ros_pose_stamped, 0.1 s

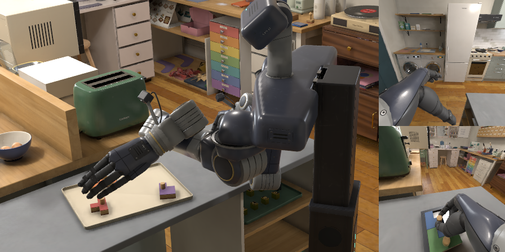R 396 -555 39, 51 20 -84, 41 -91 3, 4, tips 16 33 124, 16 59 125, 7 45 63, -10 43 56, -22 42 51. L 355 373 361, 68 1 -74, -23 -95 -22, 96, tips 15 12 123, 21 -106 124, 4 -106 125, -13 -107 122, -28 -104 102. Base. Camera -271 1467 1038, 32 -85 -41, -94 -33 -5
right_pose: {position: {x: 0.3960, y: -0.5546, z: 0.0394}, orientation: {x: -0.936, y: -0.206, z: -0.281, w: 0.045}}
right_gripper: {position: 0.0041}
right_thumb: {thumb_x: 0.0159, thumb_y: 0.0327, thumb_z: 0.1243}
right_index: {index_x: 0.0162, index_y: 0.0589, index_z: 0.1252}
right_middle: {middle_x: 0.0068, middle_y: 0.0448, middle_z: 0.0631}
right_ring: {ring_x: -0.0100, ring_y: 0.0432, ring_z: 0.0559}
right_little: {little_x: -0.0220, little_y: 0.0423, little_z: 0.0508}
left_pose: {position: {x: 0.3549, y: 0.3735, z: 0.3614}, orientation: {x: -0.920, y: 0.149, z: -0.358, w: 0.063}}
left_gripper: {position: 0.0960}
left_thumb: {thumb_x: 0.0150, thumb_y: 0.0120, thumb_z: 0.1231}
left_index: {index_x: 0.0211, index_y: -0.1056, index_z: 0.1242}
left_middle: {middle_x: 0.0040, middle_y: -0.1062, middle_z: 0.1253}
left_ring: {ring_x: -0.0126, ring_y: -0.1069, ring_z: 0.1215}
left_little: {little_x: -0.0282, little_y: -0.1044, little_z: 0.1022}
base: {forward: 0.0000, left: 0.0000, turn_left: 0.000}

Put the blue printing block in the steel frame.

right_pose: {position: {x: 0.3967, y: -0.5544, z: 0.0385}, orientation: {x: -0.936, y: -0.206, z: -0.281, w: 0.044}}
right_gripper: {position: 0.0054}
right_thumb: {thumb_x: 0.0159, thumb_y: 0.0307, thumb_z: 0.1243}
right_index: {index_x: 0.0161, index_y: 0.0599, index_z: 0.1252}
right_middle: {middle_x: 0.0068, middle_y: 0.0448, middle_z: 0.0629}
right_ring: {ring_x: -0.0101, ring_y: 0.0434, ring_z: 0.0558}
right_little: {little_x: -0.0213, little_y: 0.0415, little_z: 0.0514}
left_pose: {position: {x: 0.3550, y: 0.3736, z: 0.3613}, orientation: {x: -0.920, y: 0.149, z: -0.358, w: 0.063}}
base: {forward: -0.0002, left: -0.0001, turn_left: 0.000}
